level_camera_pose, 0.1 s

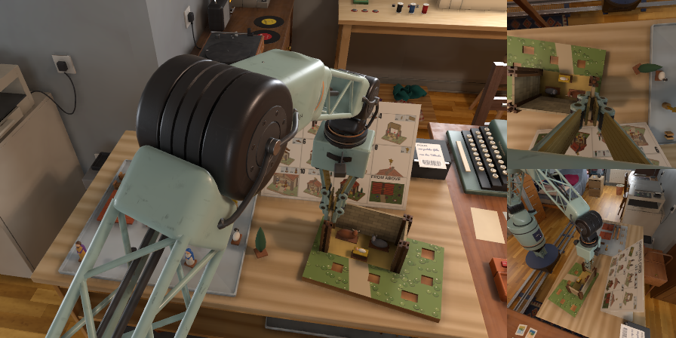R 181 772 691, -1 100 -1, -93 -1 36, 5. Base. Camera 888, -1 67 74, 100 2 0
R545693423499600499407499536005 B500500500

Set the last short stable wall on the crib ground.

R545698423499600499407500536000
